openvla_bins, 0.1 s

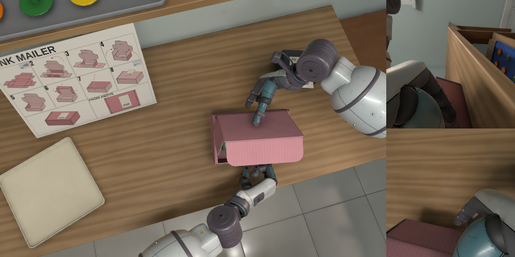R 187 -53 944, -44 80 40, -4 -46 88, 97, tips 35 -27 147, 21 126 154, 8 55 93. L 193 116 968, -3 -62 79, -98 16 9, 0, tips 23 -42 153, 25 -71 154, 8 -54 93. Camera 1007, 2 -28 -96

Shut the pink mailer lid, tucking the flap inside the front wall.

128 128 128 127 128 127 175 126 129 128 128 128 128 128 128 128 128 128 128 128 128 128 9 128 128 128 128 127 128 128 128 128
